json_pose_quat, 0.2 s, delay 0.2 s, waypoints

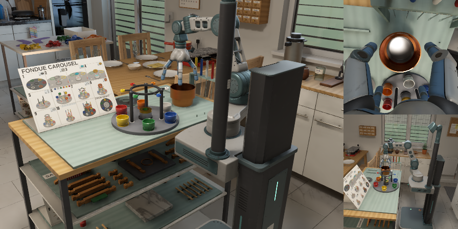R 509 -155 170, 0 1 -100, -76 65 1, 158, tips 0 -88 157, 89 0 157, 0 89 158, -89 0 157. Base. Camera -762 990 673, 70 -60 -39, -65 -76 1
{"arm": {"position": [0.509, -0.155, 0.170], "rotation": [0.000, 0.421, -0.907, -0.004], "gripper": 0.158, "thumb": [0.000, -0.088, 0.157], "index": [0.089, 0.000, 0.157], "middle": [0.000, 0.089, 0.158], "ring": [-0.089, 0.000, 0.157]}, "base": [0.000, 0.000, 0.000]}

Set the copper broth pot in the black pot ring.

{"arm": {"position": [0.513, -0.184, 0.141], "rotation": [0.000, 0.412, -0.911, -0.001], "index": [0.089, 0.000, 0.158], "ring": [-0.089, 0.000, 0.158]}, "base": [0.000, 0.000, -0.001]}
